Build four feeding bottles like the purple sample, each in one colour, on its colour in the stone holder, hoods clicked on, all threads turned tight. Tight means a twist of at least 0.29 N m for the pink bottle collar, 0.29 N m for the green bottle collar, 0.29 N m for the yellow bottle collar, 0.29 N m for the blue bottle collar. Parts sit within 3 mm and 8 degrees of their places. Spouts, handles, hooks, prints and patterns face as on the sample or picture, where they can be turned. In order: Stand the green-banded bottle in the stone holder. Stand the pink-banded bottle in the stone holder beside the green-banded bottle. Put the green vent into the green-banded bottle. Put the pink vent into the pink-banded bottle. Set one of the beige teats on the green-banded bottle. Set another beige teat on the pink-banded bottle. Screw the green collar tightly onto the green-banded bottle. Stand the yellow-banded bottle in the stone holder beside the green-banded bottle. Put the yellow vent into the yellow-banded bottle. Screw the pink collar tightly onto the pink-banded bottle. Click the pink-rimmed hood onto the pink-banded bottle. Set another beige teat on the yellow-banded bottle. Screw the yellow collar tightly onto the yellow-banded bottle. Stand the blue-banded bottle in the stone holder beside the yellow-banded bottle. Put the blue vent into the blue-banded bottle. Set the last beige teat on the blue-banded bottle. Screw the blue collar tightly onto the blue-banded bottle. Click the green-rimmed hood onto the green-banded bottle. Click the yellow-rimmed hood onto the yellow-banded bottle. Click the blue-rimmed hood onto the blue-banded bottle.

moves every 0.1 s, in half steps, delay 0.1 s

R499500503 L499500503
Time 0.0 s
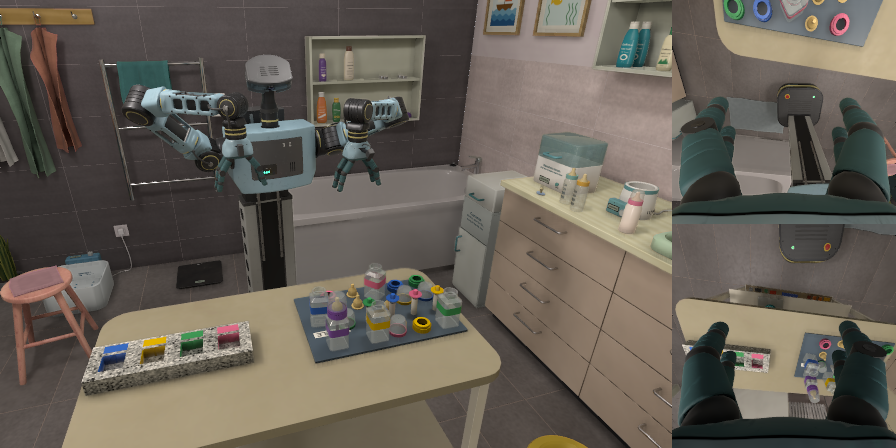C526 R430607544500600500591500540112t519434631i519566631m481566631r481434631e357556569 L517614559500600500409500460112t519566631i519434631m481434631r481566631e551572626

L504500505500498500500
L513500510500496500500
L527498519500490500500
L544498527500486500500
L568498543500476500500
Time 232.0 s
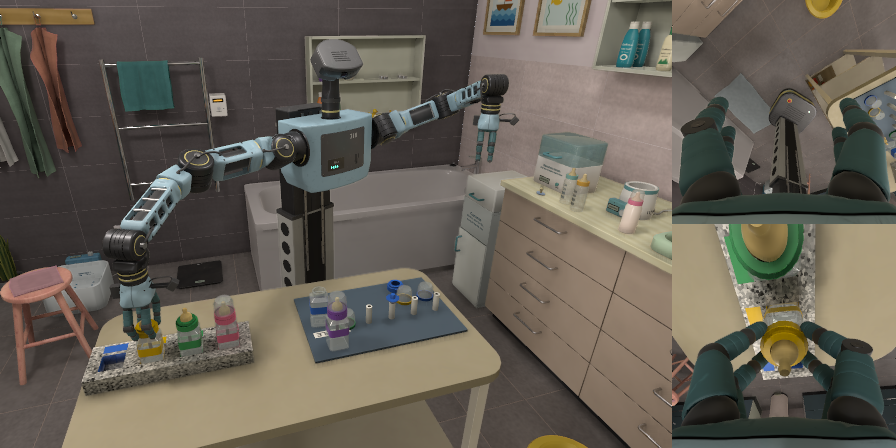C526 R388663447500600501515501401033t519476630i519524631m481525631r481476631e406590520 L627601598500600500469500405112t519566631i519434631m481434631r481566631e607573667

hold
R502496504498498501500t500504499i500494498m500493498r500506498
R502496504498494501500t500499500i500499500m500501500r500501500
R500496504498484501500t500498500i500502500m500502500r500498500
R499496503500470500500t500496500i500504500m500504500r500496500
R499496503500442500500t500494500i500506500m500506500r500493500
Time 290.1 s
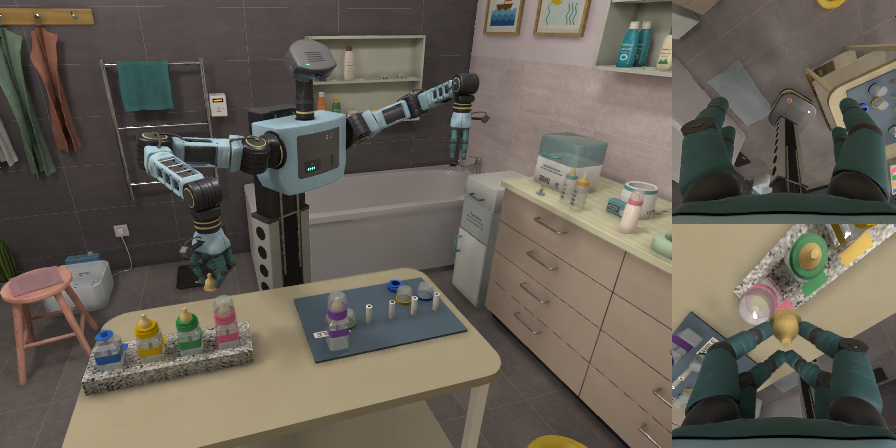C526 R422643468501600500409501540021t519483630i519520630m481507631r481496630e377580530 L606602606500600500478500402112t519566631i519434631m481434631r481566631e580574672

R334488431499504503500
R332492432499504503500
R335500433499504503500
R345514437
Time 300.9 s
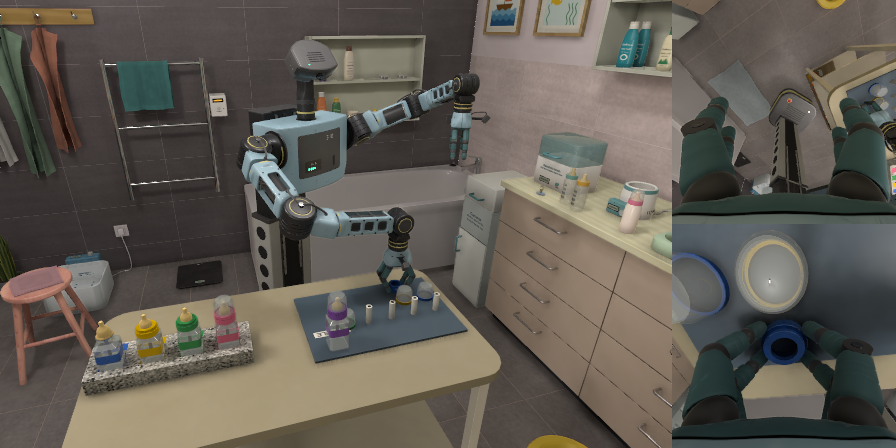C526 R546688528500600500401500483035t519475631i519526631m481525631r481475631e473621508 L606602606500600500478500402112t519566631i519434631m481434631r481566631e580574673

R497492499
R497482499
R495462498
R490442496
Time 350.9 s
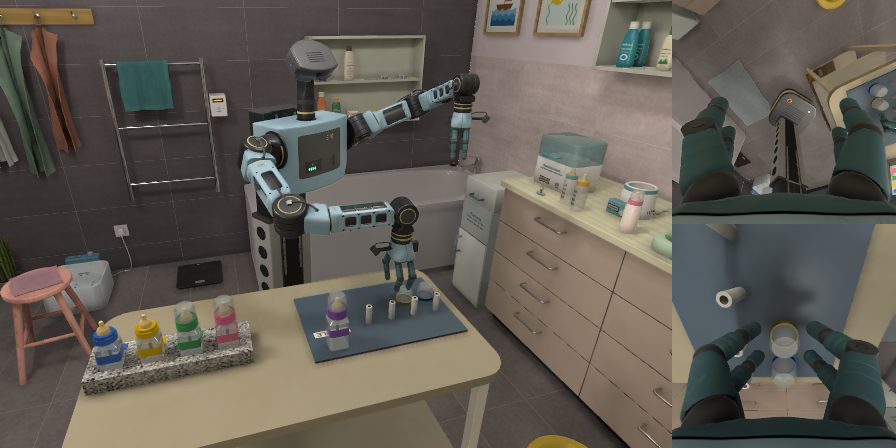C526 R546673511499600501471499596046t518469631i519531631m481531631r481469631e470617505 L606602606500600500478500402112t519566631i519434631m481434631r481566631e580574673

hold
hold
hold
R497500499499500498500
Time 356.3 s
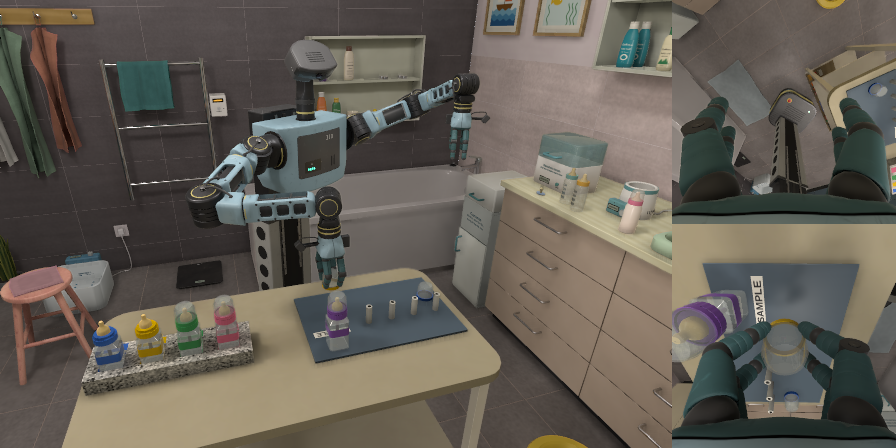C526 R493657489502600499471501596026t519480630i519522630m481523631r481478631e418605495 L606601606500600500478500402112t519566631i519434631m481434631r481566631e580574673

R334456435
R334456435501498502500
R334456435
R336454435499498503500
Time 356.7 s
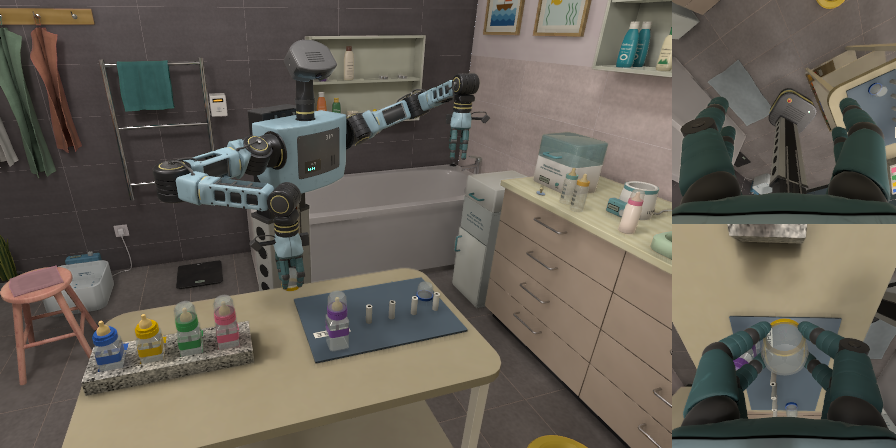C526 R467650478502600500470501595026t519480630i519522630m481523631r481478631e397593504 L606601606500600500478500402112t519566631i519434631m481434631r481566631e580574673

R337454436e431442579
R337454436499498503500
R337456436
R337456436
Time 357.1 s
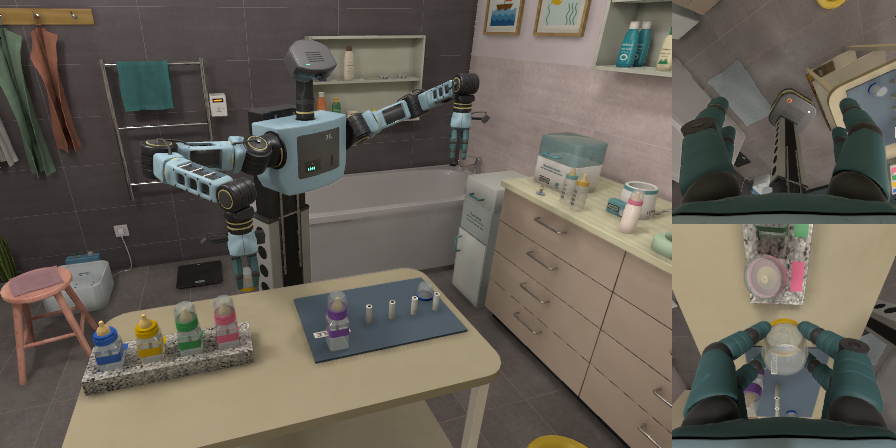C526 R441643468501600500469501595026t519480630i519522630m481523631r481478631e384582517 L606601606500600500478500402112t519566631i519434631m481434631r481566631e580574672

R335456437501498502500
R337458436
R335462437e492496516
R340478439498498501500e497504503
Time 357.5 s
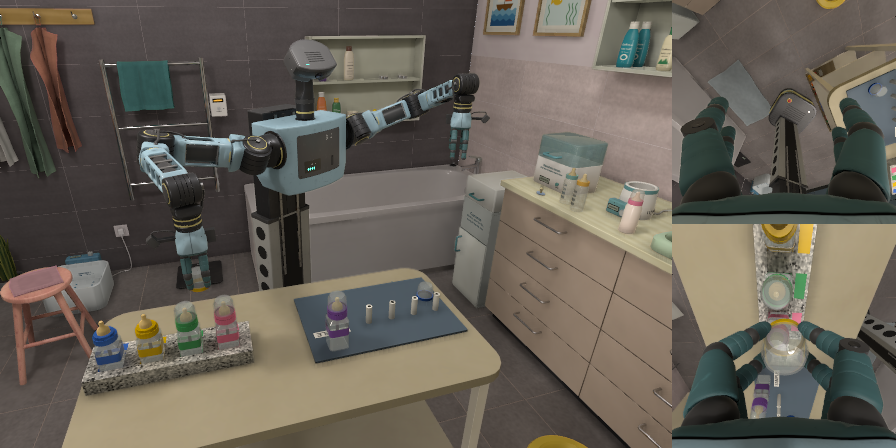C526 R415636458501600500468500595026t519480630i519522630m481523631r481478631e380577525 L606601606500600500478500402112t519566631i519434631m481434631r481566631e580574672

R350502444e502512490
R376530452e506516484
R409554464
R443564478
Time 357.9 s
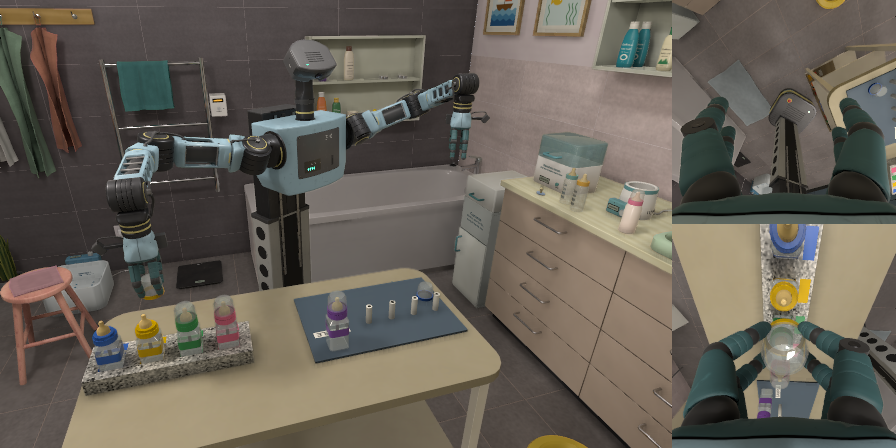C526 R393637449502600500467501595026t519480630i519522630m481523631r481478631e380578525 L606601606500600500478500402112t519566631i519434631m481434631r481566631e580574672

R470558491
R488542497
hold
Rt499509497i501484494m501482494r501517494
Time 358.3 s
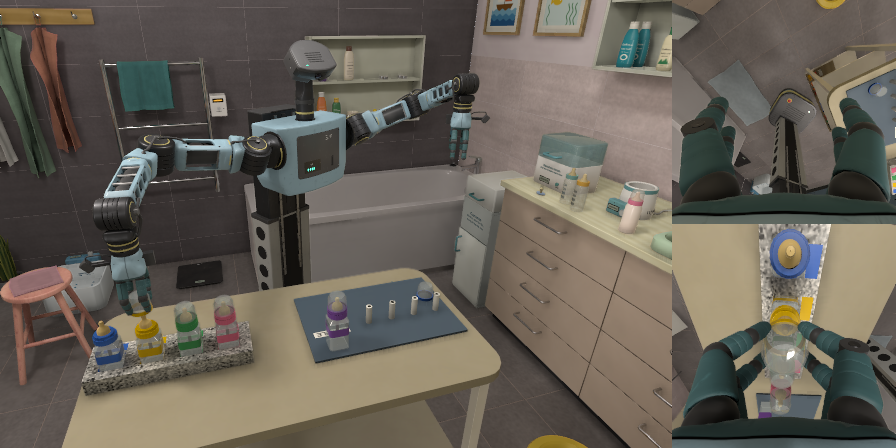C526 R387646447501600500467500595026t519480630i519522630m481523631r481478631e381580523 L606601606500600500478500402112t519566631i519434631m481434631r481566631e580574672

Rt499507498i501487496m501485495r501514496
Ri501487496m501485495r501514496
Ri501488496m501485495r501514496
Ri501488496m501485496r501514496
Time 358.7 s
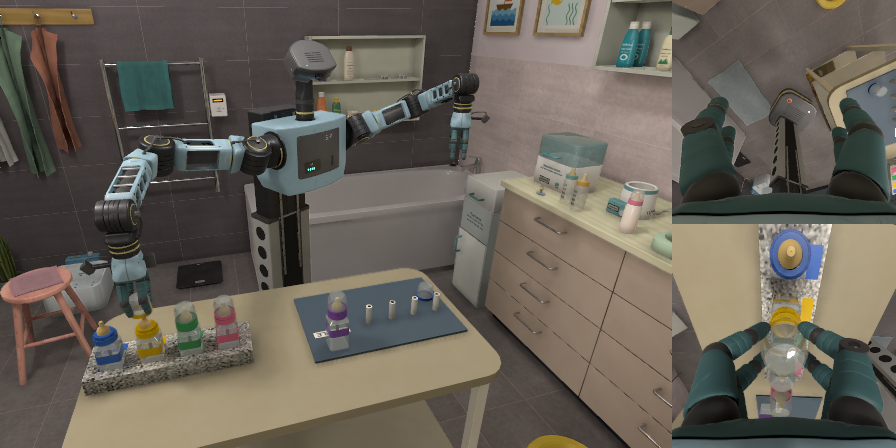C526 R387646447501600500467501595027t518479631i519522630m481524631r481478631e381581523 L606601606500600500478500402112t519566631i519434631m481434631r481566631e580574672

Ri501488496m501485495r501514495
R502498504i501487496m501485495r501514495
Ri501487496m501485495r501514495
Ri501487496m501485496r501514496
R502500504i501487496m501485496r501515496
Ri501487496m501485496r501515496
Ri501487496m501485495r501515495
R499498503i501487496m501485495r501515495
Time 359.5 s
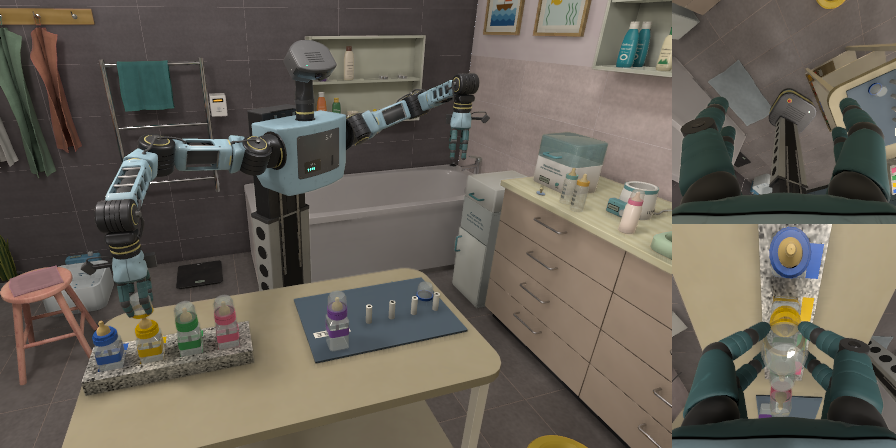C526 R388647447501600500467501595027t518479631i519522630m481524631r481478631e381581523 L606601606500600500478500402112t519566631i519434631m481434631r481566631e580574672

R499500503498500501500i501487496m501485495r501514495
R499508507493500499500i501487496m501485495r501514495
R498520512484500498500i501487496m501485495r501514495
R496534517474500496500i501487496m501485496r501514496
R495542519468500492500i501487496m501485496r501514496
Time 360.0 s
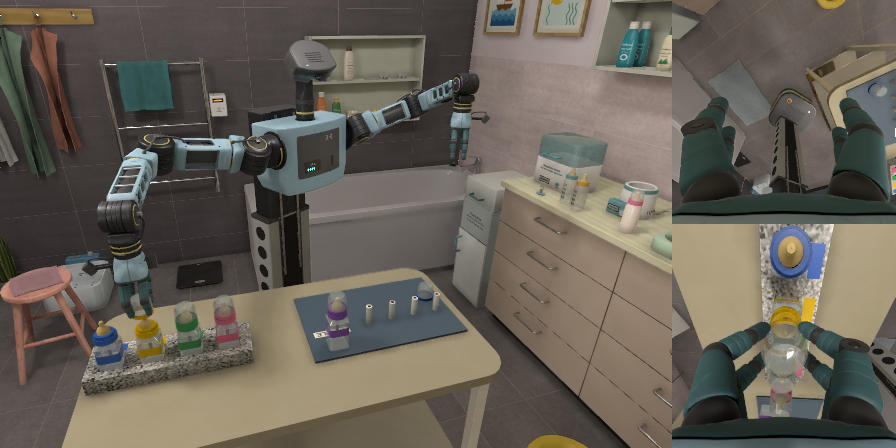C526 R388648447501600497467503594027t518479631i519522630m481524631r481478631e380580525 L606601606500600500478500402112t519566631i519434631m481434631r481566631e580574672

R497542519470500491500t500509498i501485495m501483495r501517495
R497534514475500491500t500510497i501483494m501481494r501519494
Rt500512496i501481493m501479492r501521492
R501510502t500510497i501484494m501482494r501517494
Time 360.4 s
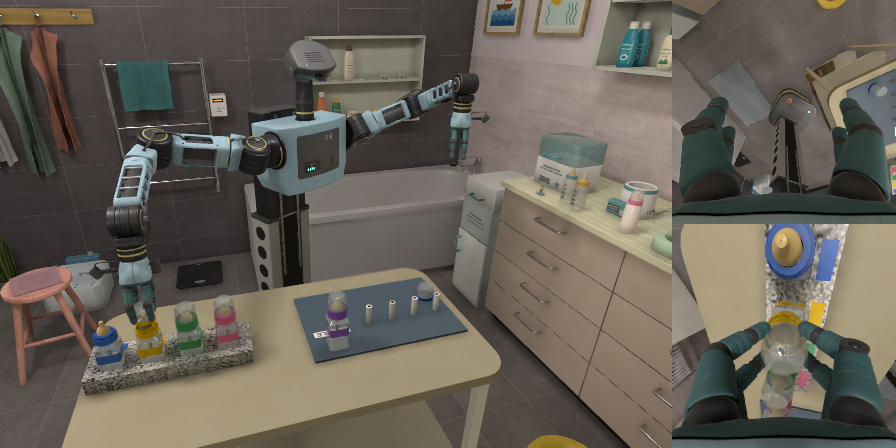C526 R387654449505598481468520593027t519479631i519522630m481524631r481478631e376578533 L606601606500600500478500402112t519566631i519434631m481434631r481566631e580574672

R502502495t499507498i501487496m501485495r501514495
R504500490500500500500i501487496m501486496r501514496
R503500486512500503500i501487496m501485496r501515496
R503502488525500507500t500508498i501488496m501485496r501515496
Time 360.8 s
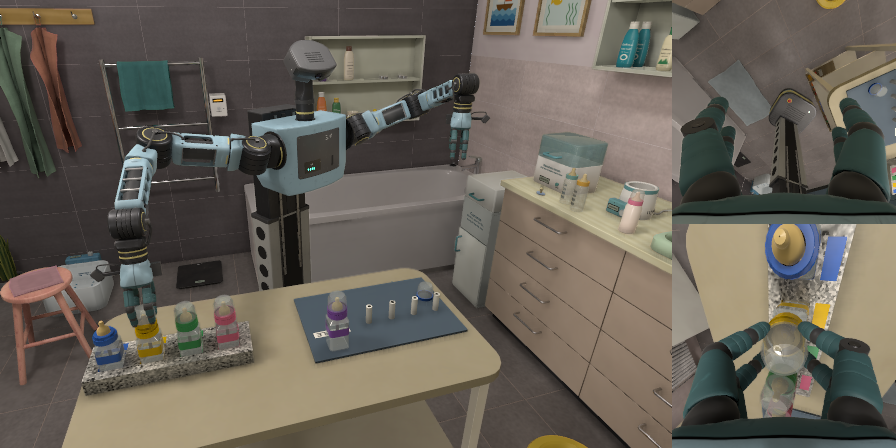C526 R387656449506597478468523592027t518479631i519522630m481524631r481477631e376578533 L606601606500600500478500402112t519566631i519434631m481434631r481566631e580574672

R502504488534500509500i501488496m501485495r501515495
R501506493537500510500i501487496m501485495r501515495
R502508499527500508500i501487496m501485495r501515495
R500512506t499509497i501485495m501483494r501517494
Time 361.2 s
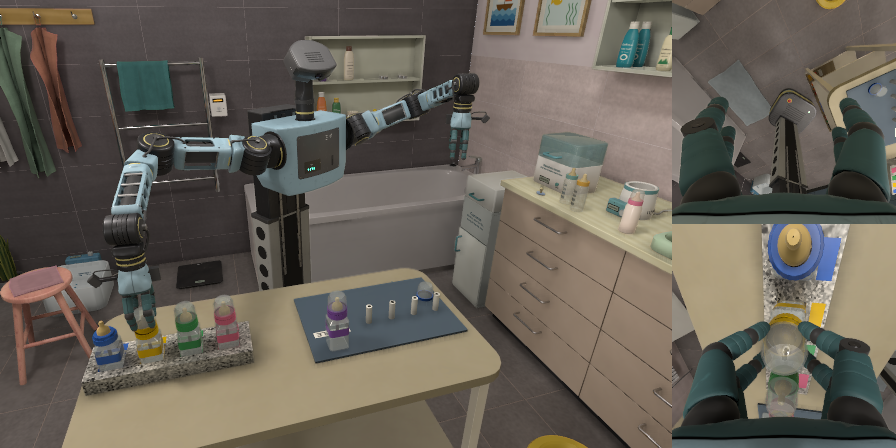C526 R388656447502600493467507594027t519479631i519522630m481524631r481477631e380581524 L606601606500600500478500402112t519566631i519434631m481434631r481566631e580574672

R499514509t499508498i501487496m501485495r501515495
R499520507t499509498i501485495m501484495r501517495
R500528504t500511497i501483494m501482494r501518494
R499538503t500512496i501482493m501480493r501521492
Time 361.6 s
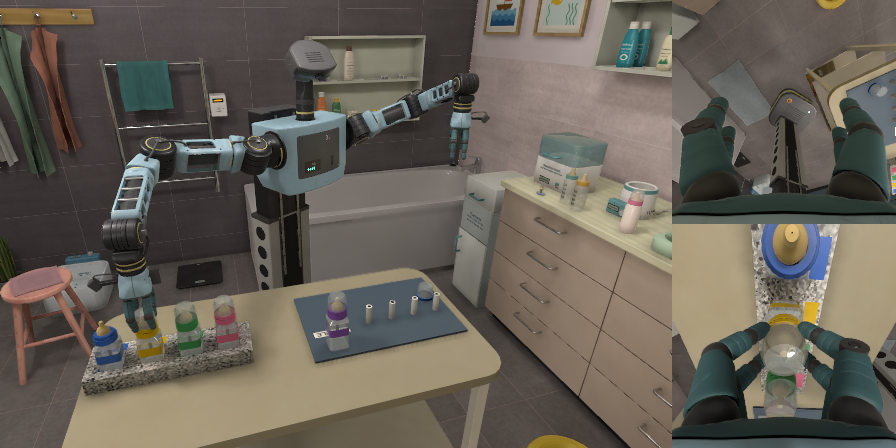C526 R388657448500600499467501595027t518479631i519522630m481523631r481477631e381582521 L606601606500600500478500402112t519566631i519434631m481434631r481566631e580574672

R499538503t500513496i500483495
R498536501i500483495r500521493
hold
hold
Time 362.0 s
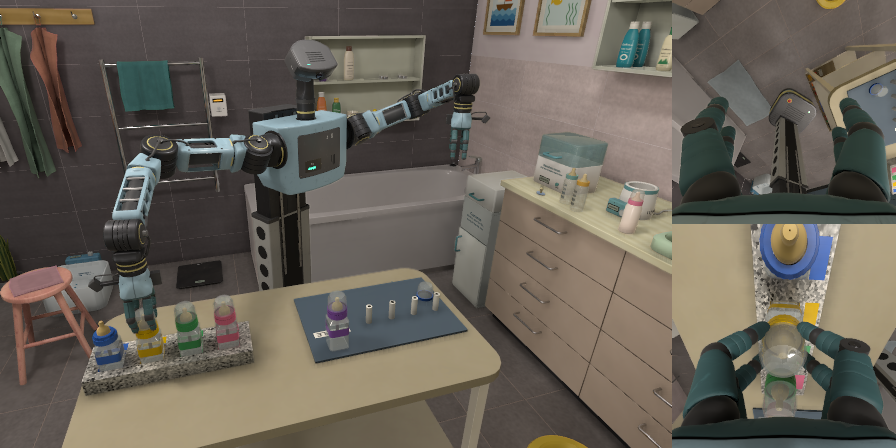C526 R388658448500600498468502595026t519478630i519521630m481522630r481477630e382582521 L607602607500600500478500402112t519566631i519434631m481434631r481566631e580574672

hold
R500516500
R500502500
R500494500
R500488500e496500506
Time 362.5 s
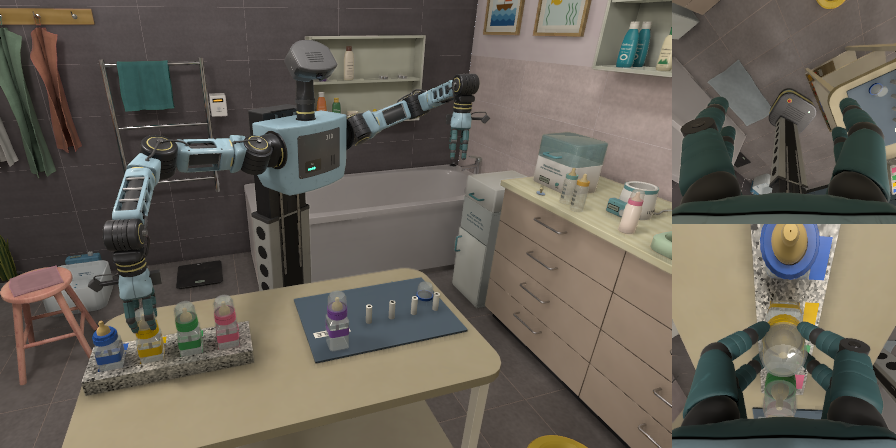C526 R388658448500600499467501595026t519479630i519521630m481522630r481477630e382582521 L606602606500600500478500402112t519566631i519434631m481434631r481566631e580574672

R499488503e495504504
R499488503500500500500
Rt499508498i500487496m500486496r500514496
hold
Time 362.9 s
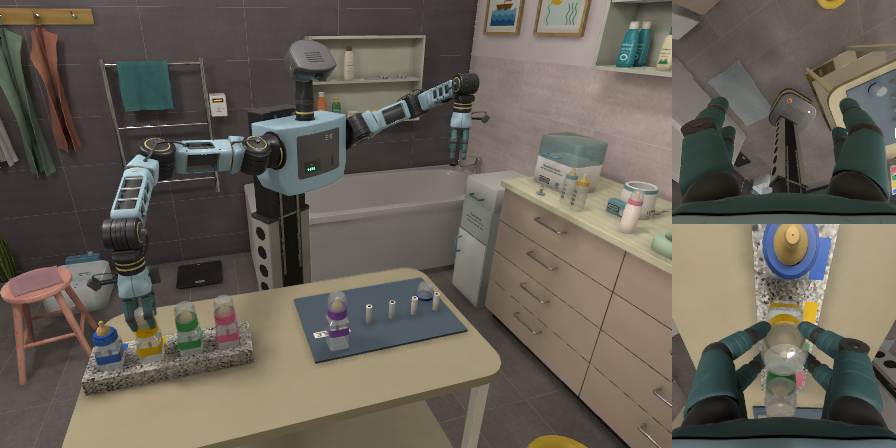C526 R388657447500600500467500594026t519479630i519522630m481523631r481478631e381583522 L606601606500600500478500402112t519566631i519434631m481434631r481566631e580574672

Rm500485496
hold
R499502503
R499508503
R500510504
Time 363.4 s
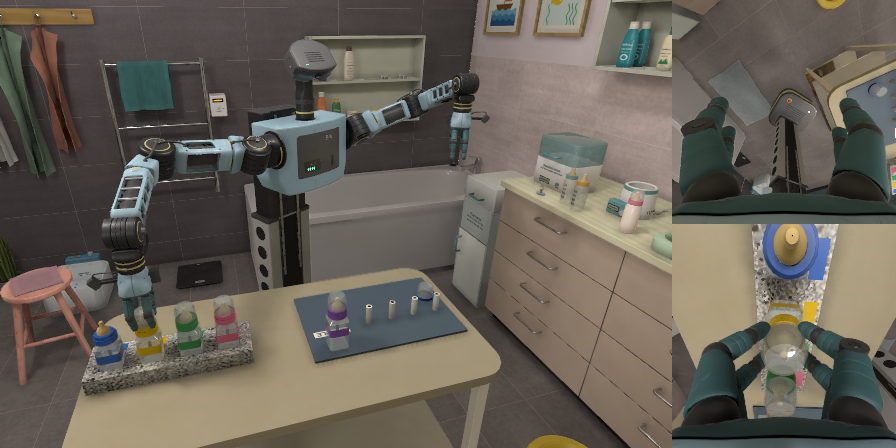C526 R388656447500600500467500594027t519479631i519522630m481524631r481477631e381583522 L606601606500600500478500402112t519566631i519434631m481434631r481566631e580573672

hold
hold
Rt500509497i500486495m500484494r500515495
Rt500510497i500484495m500482494r500517495
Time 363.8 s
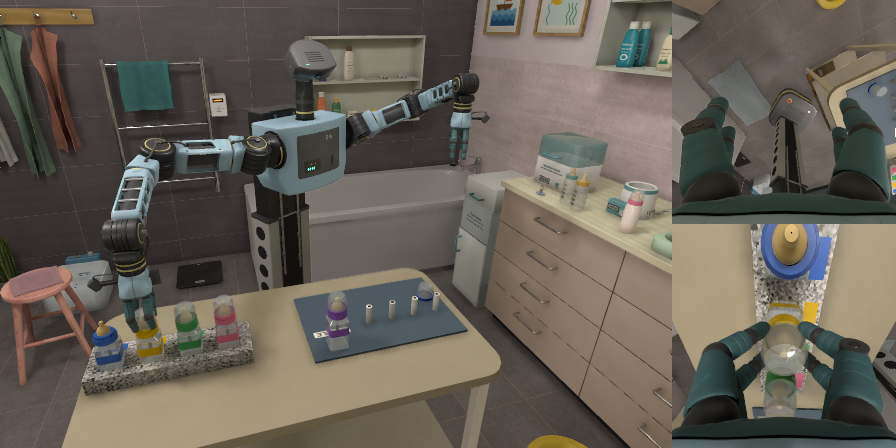C526 R388658448500600500467500594027t519479631i519522630m481523631r481477631e381583522 L606601606500600500478500402112t519566631i519434631m481434631r481566631e580573672

Rt500512496i500482494m500480493r500519493
Rt500509497i500486495m500484495r500516495
Rt500503499i500495499m500495499r500505499
R501498502t500499500i500501500m500501500r500499500
R501496502t500497500i500503500m500503500r500497500
R501492502t500495500i500505500m500505500r500495500
R499484503t499491500i500509500m500508500r500492500
R499474503i500509500m500509500
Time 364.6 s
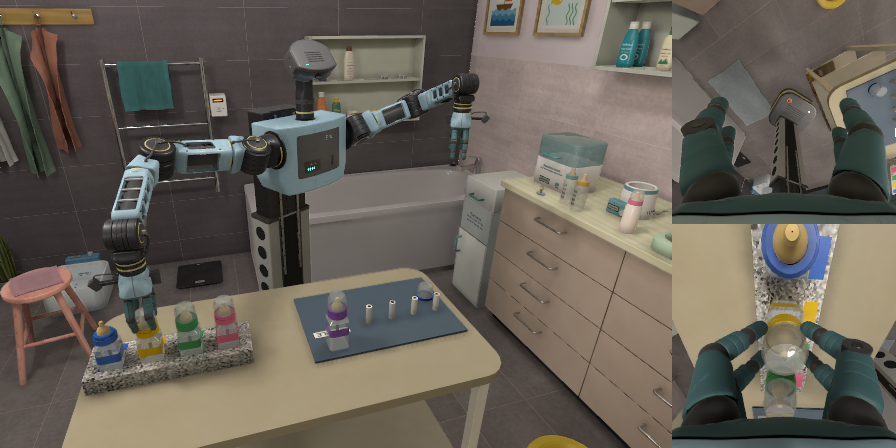C526 R388657448500600500467500594035t519475631i519526631m481527631r481473631e381583522 L606601606500600500478500402112t519566631i519434631m481434631r481566631e580573672

R502458504i500508500m500508500r500496500
R509444505500498500500t500499500i500506500r500499500
R522426510i500500501m500499500
R540416518500494500500i500498500m500497500
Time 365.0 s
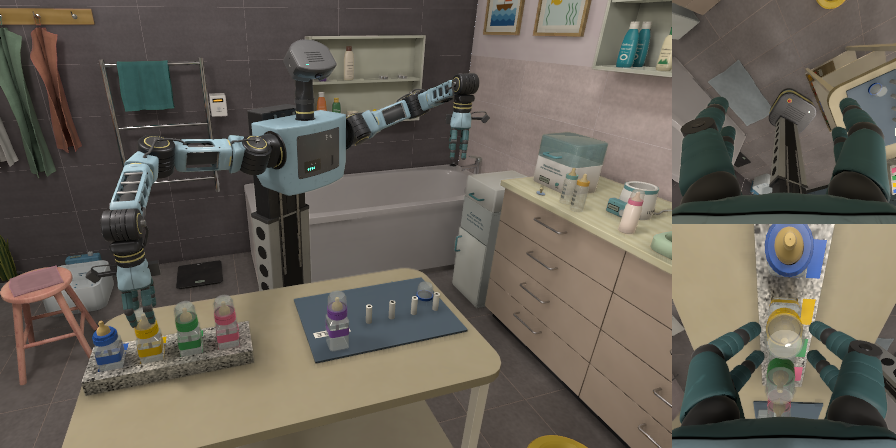C526 R388651448500600500467500594050t519469631i519534631m481535631r481469631e380581523 L606601606500600500478500402112t519566631i519434631m481434631r481566631e580573672

R570416531500490500500i500497500m500496500
R601430544500486500500
R632460555500482500500e497494508
R652490562502480499500e501504497
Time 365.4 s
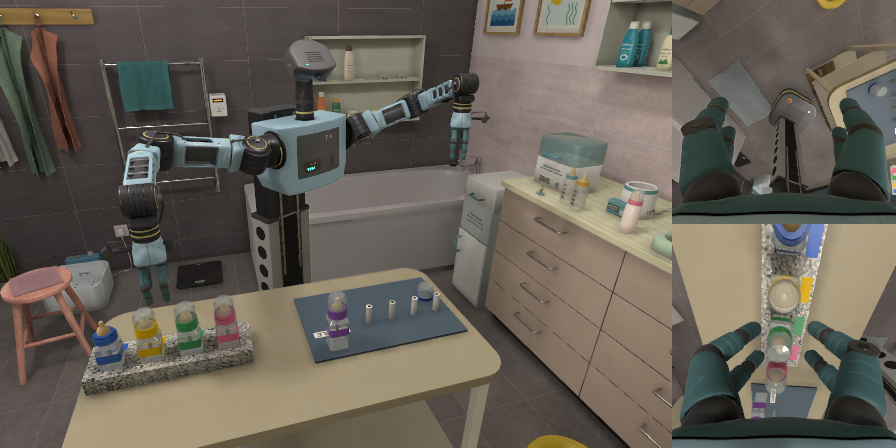C526 R400638452499600499462501592047t519469631i519532631m481532631r481469631e379578526 L606601606500600500478500402112t519566631i519434631m481434631r481566631e580573672

R662516566502478499500
R665528567501478497500
R666536569501478497500
R667538571501478497500
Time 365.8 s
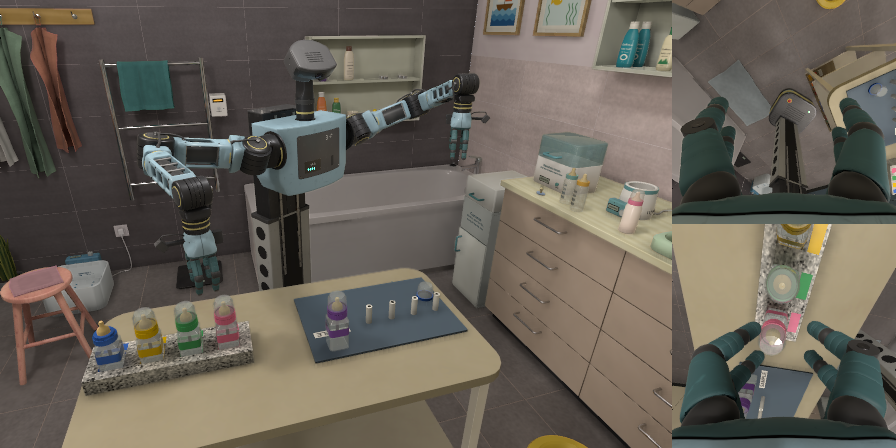C526 R425640462499600499452500588047t519469631i519532631m481532631r481469631e380579524 L606601606500600500478500402112t519566631i519434631m481434631r481566631e580574672

R667538571501478497500
R668538570501476497500
R668540570501476497500
R668540570501476497500
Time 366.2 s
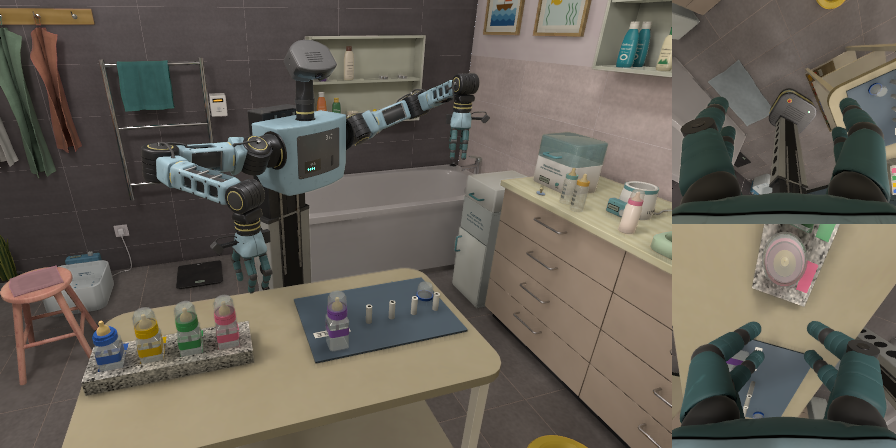C526 R451646472499600499441500581047t519469631i519532631m481532631r481469631e386584515 L606601606500600500478500402112t519566631i519434631m481434631r481566631e580574672

R667540571501478497500
R666538569501478497500e622580423
R666536569501478497500e633578433
R666536569499478498500e646572445
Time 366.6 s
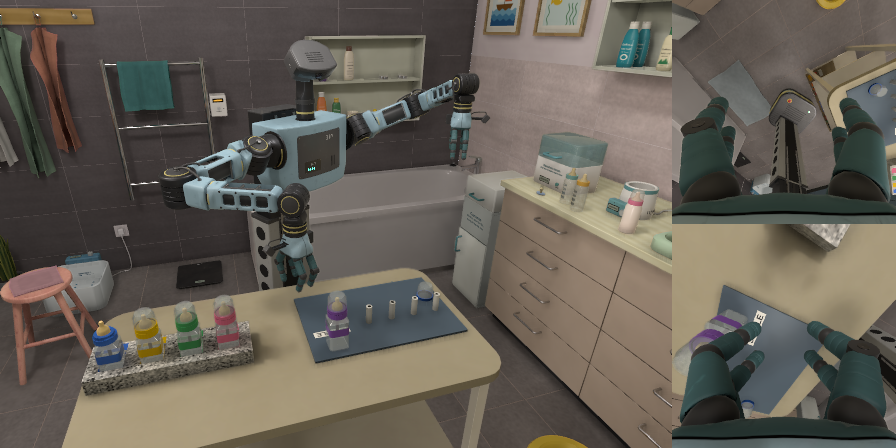C526 R477653482499600500432499573047t519469631i519532631m481532631r481469631e401596502 L606601606500600500478500402112t519566631i519434631m481434631r481566631e580574672

R666536569499478498500e654568459
R666536569499478498500e665560474
R666536569499478498500
R665536567499478498500
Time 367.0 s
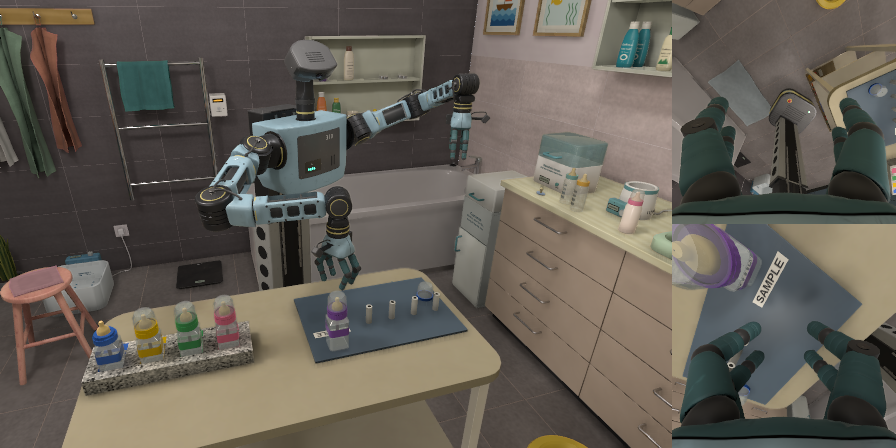C526 R504658492499600500424499564047t519469631i519532631m481532631r481469631e424607494 L606602606500600500478500402112t519566631i519434631m481434631r481566631e580574673

R663538568499476498500
R663538568499476498500
R663538568499476498500
R663538568498478496500
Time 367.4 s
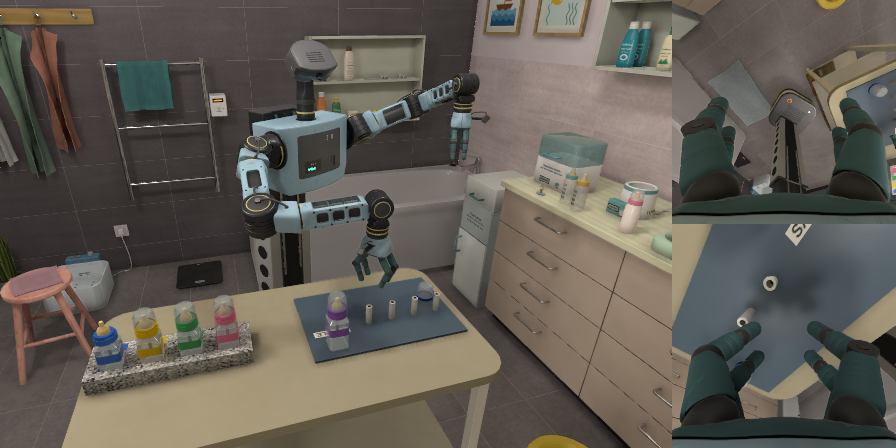C526 R530664503499600501416498554047t519469631i519532631m481532631r481469631e451613495 L606602606500600500478500402112t519566631i519434631m481434631r481566631e580574673

R655538563498480496500
R644536559498480496500
R620534549498482496500
R600532541498486496500
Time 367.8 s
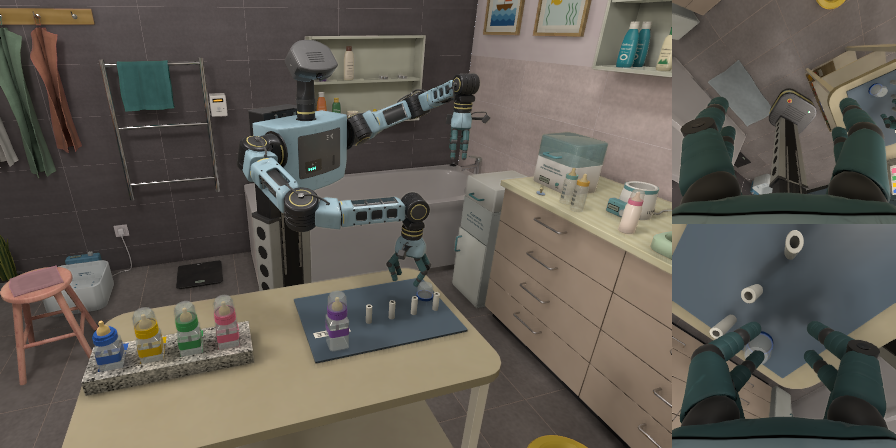C526 R555671512498600501410498544047t519469631i519532631m481532631r481469631e476614507 L606602606500600500478500402112t519566631i519434631m481434631r481566631e580574673

R571528529498490496500
R546524517
R525516507
hold
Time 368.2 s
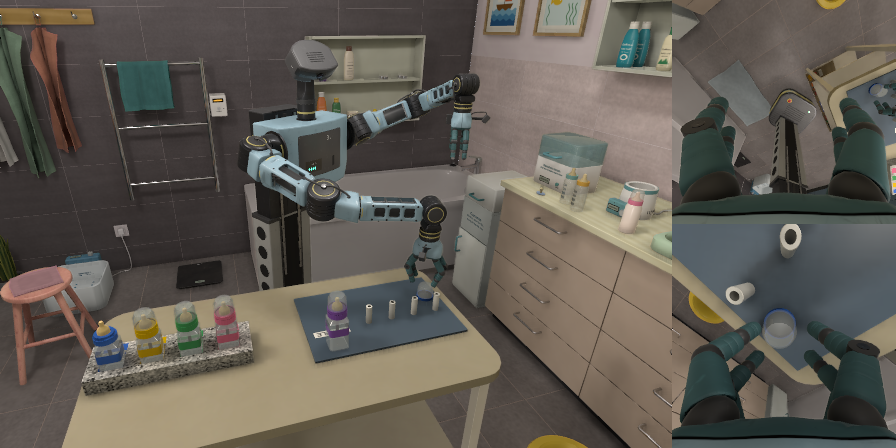C526 R567675517499600500408499539047t519469631i519532631m481532631r481469631e490612520 L606602606500600500478500402112t519566631i519434631m481434631r481566631e580574673

hold
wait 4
R496498500
R493498499
hold
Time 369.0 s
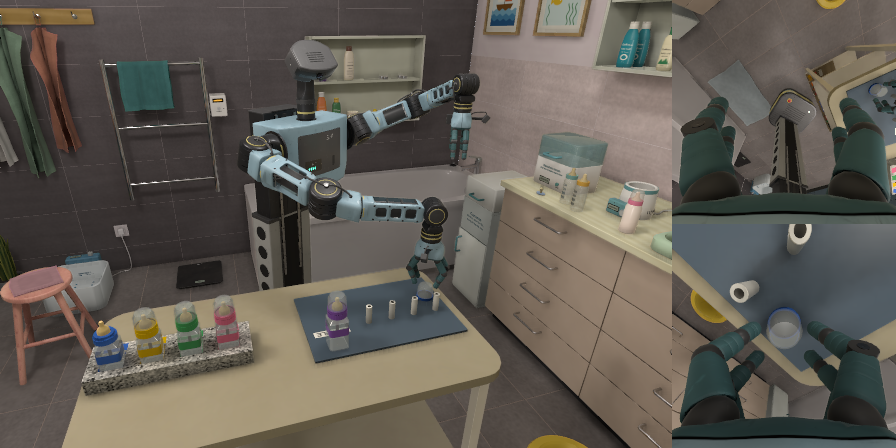C526 R568676517500600500408500539047t519469631i519532631m481532631r481469631e491612521 L606602606500600500478500402112t519566631i519434631m481434631r481566631e580574673

hold
hold
hold
R496506500500498500500
R496516500
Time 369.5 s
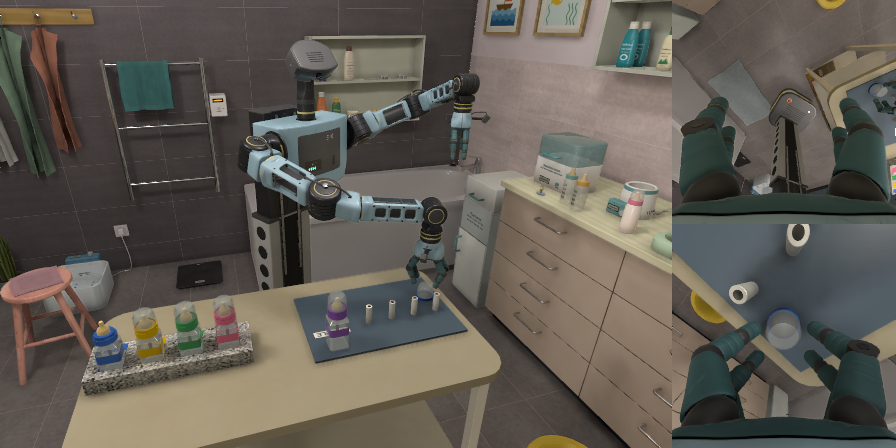C526 R567676517500600500408500539047t519469631i519532631m481532631r481469631e491612521 L606602606500600500478500402112t519566631i519434631m481434631r481566631e580574673

R496530500
R498542501
R498544501
R496540502
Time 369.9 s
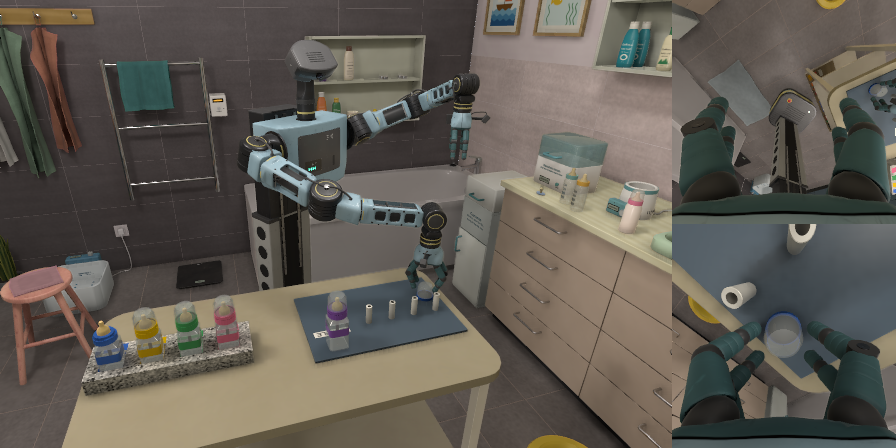C526 R567681517500600500408500538047t519469631i519532631m481532631r481469631e491613522 L606602606500600500478500402112t519566631i519434631m481434631r481566631e580574673

R496528502
R496520500
hold
hold
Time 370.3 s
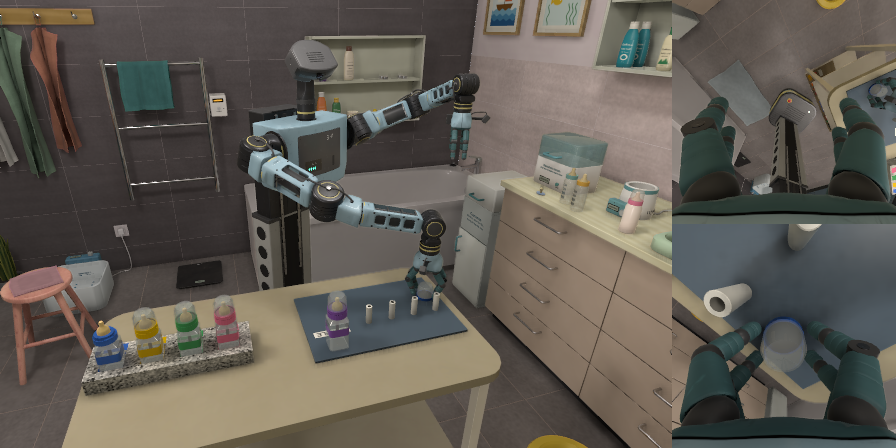C526 R567686517500600500408500539047t519469631i519532631m481532631r481469631e492615525 L606602606500600500478500402112t519566631i519434631m481434631r481566631e580574673

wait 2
Rt500504500i500495500m500495500r500505500
hold
Rt500504500m500495500r500505500
Rt500504500i500495500m500495500r500505500
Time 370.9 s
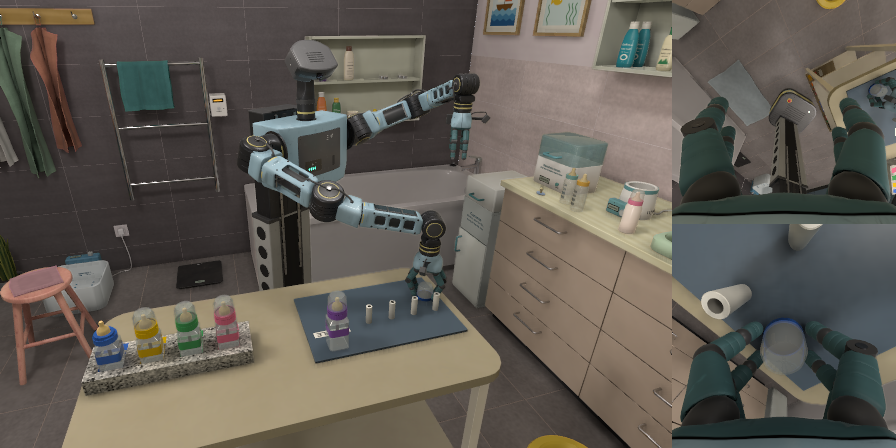C526 R567686517500600500408500538041t519472631i519529631m481529631r481471631e492615525 L606602606500600500478500402112t519566631i519434631m481434631r481566631e580574673

Rt500504500i500495500m500495500r500505500
Rt500504500i500495500m500495500r500505500
Rt500504500i500501500m500495500r500501500
Rt500502500i500496499m500496499r500505499
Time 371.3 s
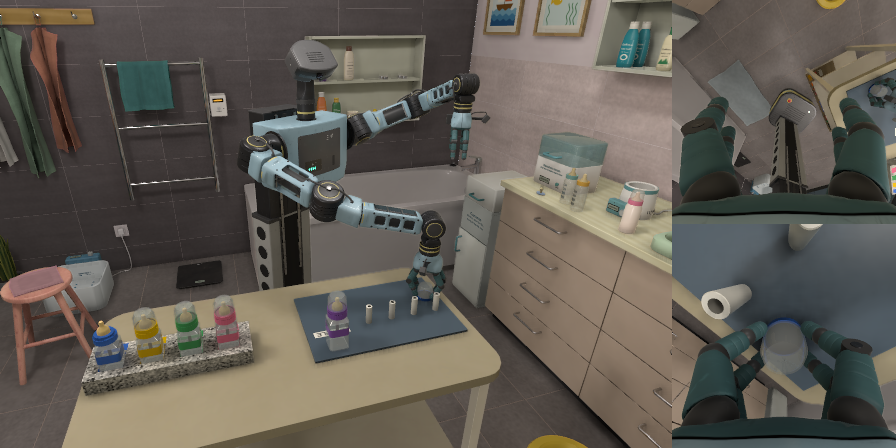C526 R567686517500600500408500538033t519476631i519525631m481524631r481475631e492615525 L606602606500600500478500402112t519566631i519434631m481434631r481566631e580574673

Rt500506498i500488496m500489496r500513496
Rt500510496i500480493m500481493r500520493
Rt500512496i500480493m500480493r500521492
R496490500t500511497i500481494r500520493
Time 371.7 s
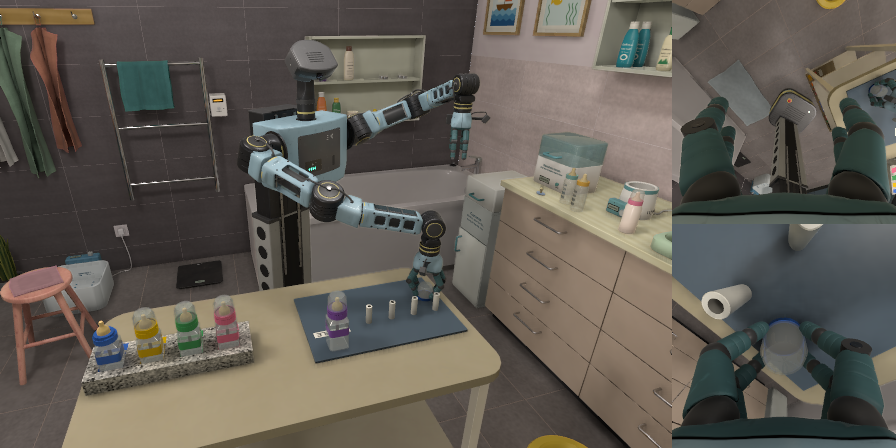C526 R567686517500600500408500538030t519478630i519523630m481522631r481477631e492615525 L606602606500600500478500402112t519566631i519434631m481434631r481566631e580574673

R494480500m500482494
R486462497
R475448493
R454434484
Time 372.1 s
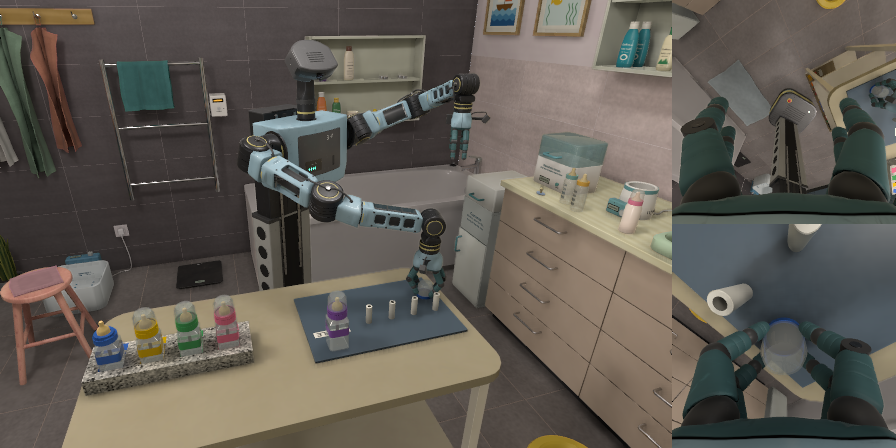C526 R567684517500600500408500538028t519478630i519523630m481522630r481477631e492615523 L606602606500600500478500402112t519566631i519434631m481434631r481566631e580574673

R428426474
R395426462
R366432450
R346442443
